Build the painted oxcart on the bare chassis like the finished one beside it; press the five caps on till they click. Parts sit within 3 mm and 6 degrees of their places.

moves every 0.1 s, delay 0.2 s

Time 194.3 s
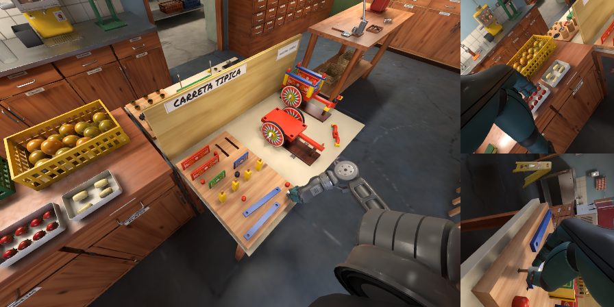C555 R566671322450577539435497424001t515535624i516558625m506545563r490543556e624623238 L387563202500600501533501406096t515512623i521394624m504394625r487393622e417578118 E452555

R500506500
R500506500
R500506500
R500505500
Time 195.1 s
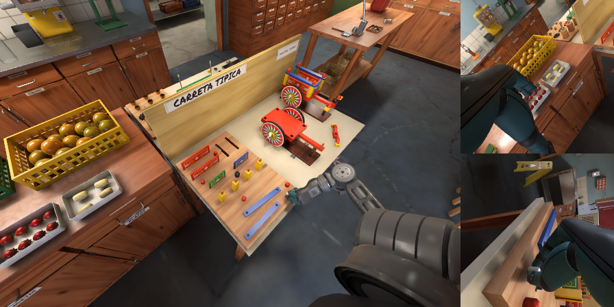C555 R566676322450577539435497424001t515535624i516558625m506545563r490543556e623624239 L387563202500600501533501406096t515512623i521394624m504394625r487393622e417578118 E452555

hold
R499500500t503514495i502488496
hold
hold
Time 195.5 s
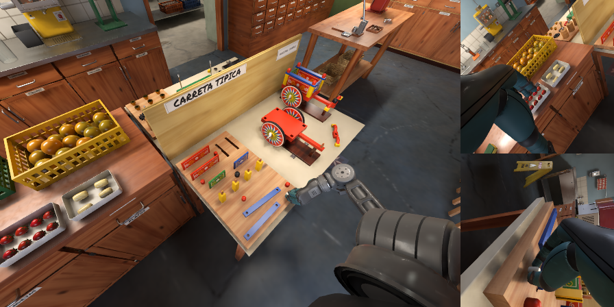C555 R566676322450577539435497424001t515535624i516558625m506545563r490543556e623624238 L387563202500600501533501406096t515512623i521394624m504394625r487393622e417578118 E452555

hold
Rt501508498i501493498
Rt500501500i500499500
Rt500498500i500502500
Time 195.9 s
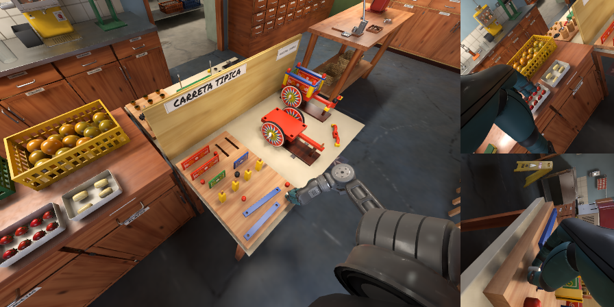C555 R566676322450577539435497424001t515536624i516558625m506545563r490543556e623624239 L387563202500600501533501406096t515512623i521394624m504394625r487393622e417578118 E452555

R500500500t500497500i499504500
Rt500497500
hold
Ri500501500
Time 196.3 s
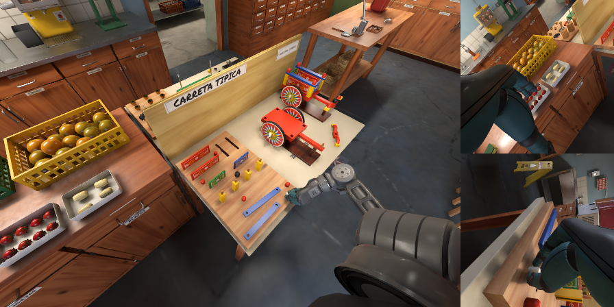C555 R566676322450577539435497424006t515533624i515561625m506545563r490543556e623624238 L387563202500600501533501406096t515512623i521394624m504394625r487393622e417578118 E452555

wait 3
R502497498
R506489495
R509479493t500499500m500499504r500499504
R507467495i500501500r500499505
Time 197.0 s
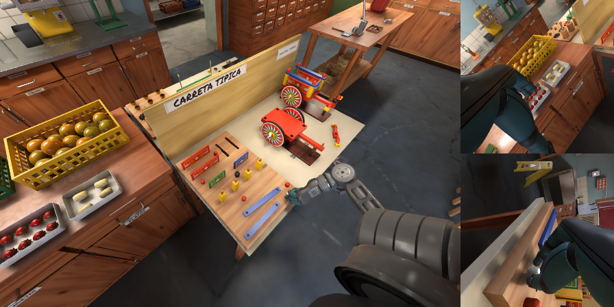C555 R566675321450577539435497424008t515531624i515563625m506545563r490543556e624624238 L387563202500600501533501406096t515512623i521394624m504394625r487393622e417578118 E452555

R503459498t500499500m500499508r500499506
R498455501m500500505r500499505e498502500
R497456502m500500503r500499505e495507504
R497463502m500500502r500499504
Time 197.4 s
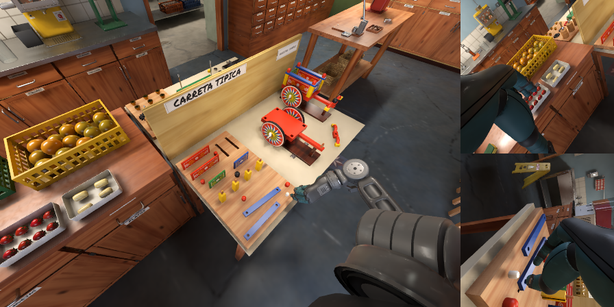C555 R569659319450577539435497424008t515530624i515564625m507544569r490542561e626620235 L387563202500600501533501406096t515512623i521394624m504394625r487393622e417578118 E452555

R499474502m500500502
R500487501
Rm500500502
Rm500500502
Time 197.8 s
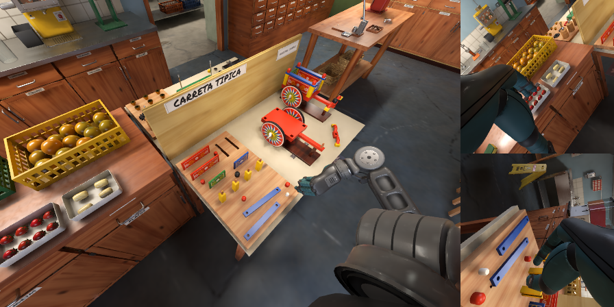C555 R568646320450577539435497424008t515530624i515564625m507544571r490541566e626621237 L387564202500600501533501406096t515512623i521394624m504394625r487393622e417578118 E452555

hold
B502500499
B508499496
B519498492
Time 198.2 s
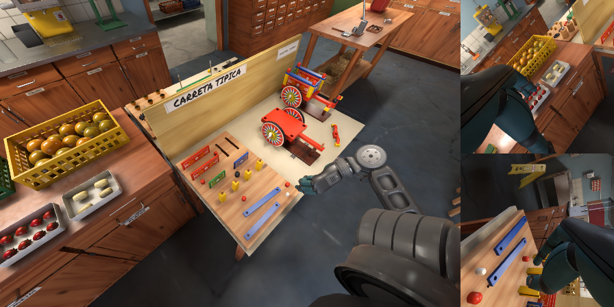C555 R568645320450577539435497424008t515530624i515564625m507544573r490541566e626621237 L387563202500600501533501406096t515512623i521394624m504394625r487393622e417578118 E452555

B530498487
B541497482
B550496478
Rm500500501 B557497475
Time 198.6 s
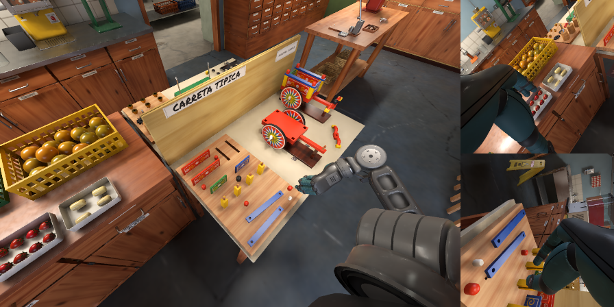C555 R568645320450577539435497424008t515530624i515564625m507544574r490541566e627621236 L387563202500600501533501406096t515512623i521394624m504394625r487393622e419578116 E452555

B562498472
B565499471
B566501470
B565502471
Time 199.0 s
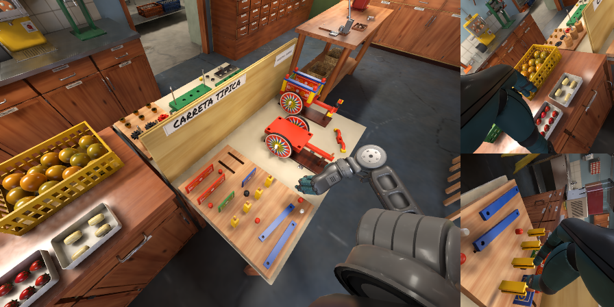C555 R568645320450577539435497424008t515530624i515564625m507544574r490541566e626621237 L387563202500600501533501406096t515512623i521394624m504394625r487393622e417578118 E452555

B562503472
B557505474
B551505477
B542505481
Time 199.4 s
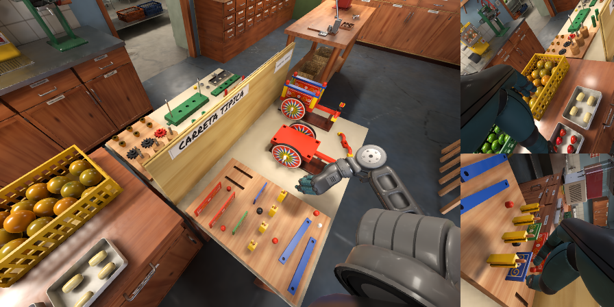C555 R568645320450577540435497424008t515530624i515564625m507544574r490541566e626621237 L387564202500600501533501405096t515512623i521394624m504394625r487393622e417578118 E452555

B533505485
B522503490
B511501495
hold
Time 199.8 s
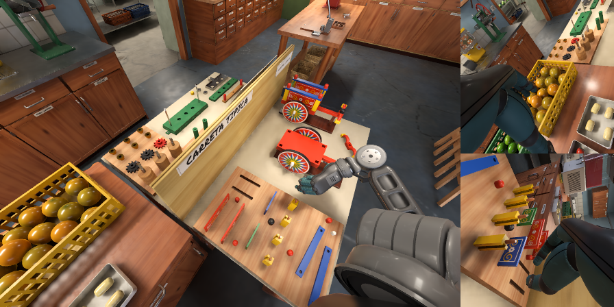C555 R568645320450577539435497424008t515530624i515564625m507544574r490541566e627621237 L387563202500600501533501405096t515512623i521394624m504394625r487393622e419578117 E452555

hold
hold
hold
hold
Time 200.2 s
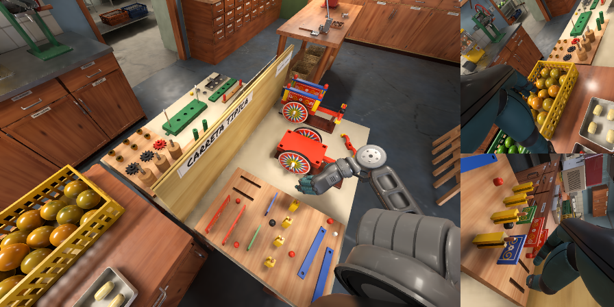C555 R568645320450577539435497424008t515530624i515564625m507544574r490541566e626621237 L387563202500600501533501406096t515512623i521394624m504394625r487393622e417578118 E452555

R501499499t500498500i500501500
R505494495498503497500t500497500i500502500
R510491489495506494500
R518501479490510490500
R524514472486514487500
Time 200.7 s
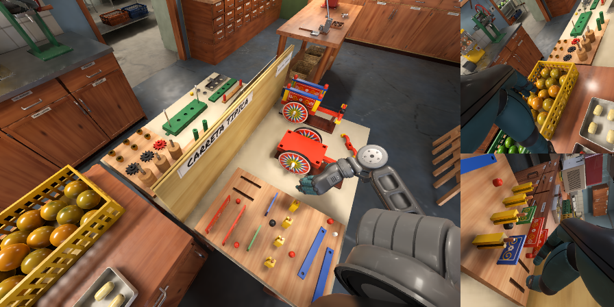C555 R569644319452578539434497425010t515529624i515565625m507544574r490540566e627620236 L387563202500600501533501406096t515512623i521394624m504394625r487393622e417578118 E452555

R526519471483517486500
R525518473482517486500e491495476
R524517475481517487500e490499482
R523518475481517489500
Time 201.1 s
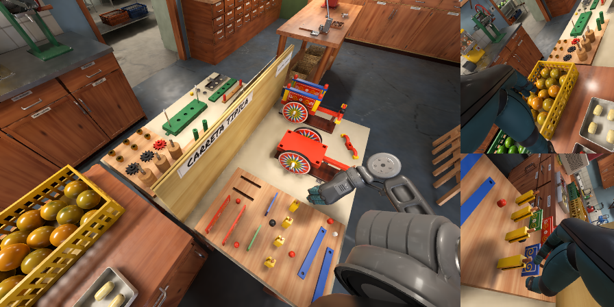C555 R579648308474592530420497440012t515527624i516566625m507544574r490541566e628612226 L387563202500600501533501406096t515512623i521394624m504394625r487393622e417578118 E452555

R526519475480517490500
R526519475479517491500
R526521474479516492500
R526522475481514494500
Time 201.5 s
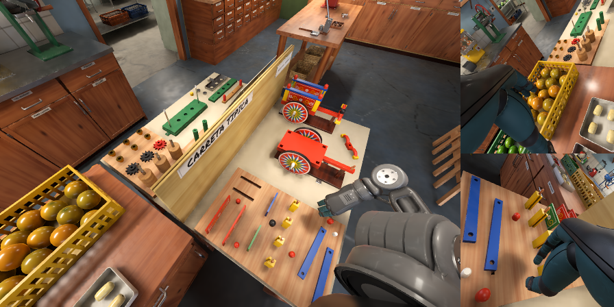C555 R592658295498600502406498467012t515527624i516566625m507544574r490541566e625609217 L387564202500600501533501406096t515512623i521394624m504394625r487393622e417578118 E452555

R519523483486511496500
R509522492491507498500
R502513498496503499500
R501504500
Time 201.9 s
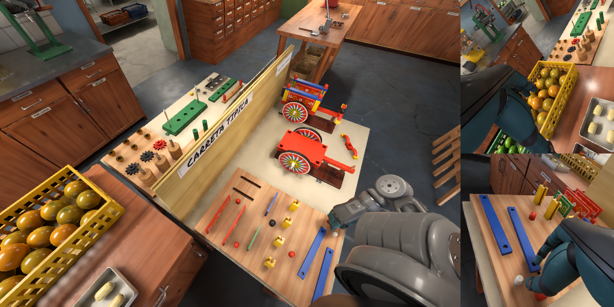C555 R602668285503597477401500486012t515527624i516566625m507544574r490540566e625607216 L387564202500600501533501406096t515512623i521394624m504394625r487393622e417578118 E452555

R500500500500500500500
hold
R500500500
R501503500
R502506499499500500500
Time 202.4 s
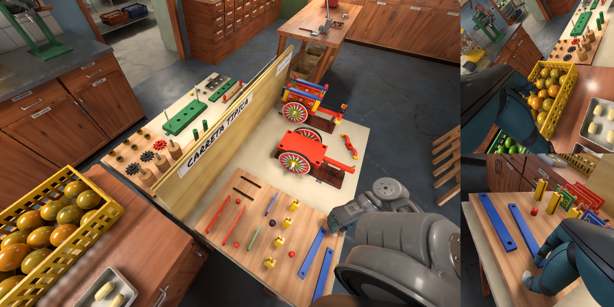C555 R602670284503597475401500488012t515527624i516566625m507544574r490540566e625608216 L387564202500600501533501406096t515512623i521394624m504394625r487393622e417578118 E452555

R502509498
R501510498
R500509498
R500507498
